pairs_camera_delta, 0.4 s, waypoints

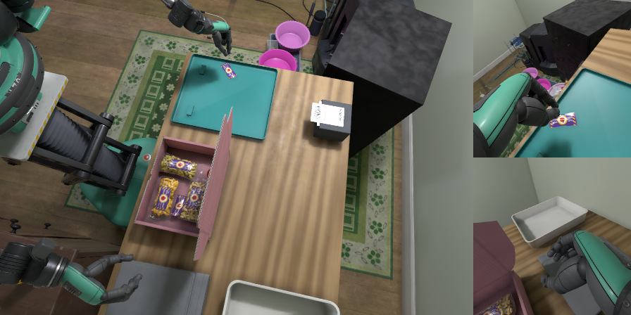R -247 263 602, 61 -8 79, 48 83 -28, 34, tips 15 22 125, 21 71 125, 4 71 125, -12 72 122, -28 74 109. L -36 -387 933, 25 55 80, -70 67 -24, 0, tips 14 -40 125, 17 -52 126, 6 -44 72, -10 -40 64, -21 -39 58. Base. Camera 1703, 2 -33 -95

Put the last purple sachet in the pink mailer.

R: position x=+0 y=+0 z=+0 grip=+1 thumb thumb_x=+0 thumb_y=+0 thumb_z=+0 index index_x=+0 index_y=+0 index_z=+0 middle middle_x=+0 middle_y=+0 middle_z=+0 ring ring_x=+0 ring_y=+0 ring_z=+0 little little_x=+0 little_y=+0 little_z=+0 | L: position x=+1 y=+1 z=+6 rotation rx=-0.9 ry=+0.7 rz=+0.8 grip=+20 thumb thumb_x=+1 thumb_y=+22 thumb_z=+0 index index_x=-2 index_y=-24 index_z=+1 middle middle_x=+0 middle_y=+0 middle_z=+1 ring ring_x=+0 ring_y=+0 ring_z=+1 little little_x=+0 little_y=+0 little_z=+1 | base forward=+0 left=+0 turn_left=+0.0
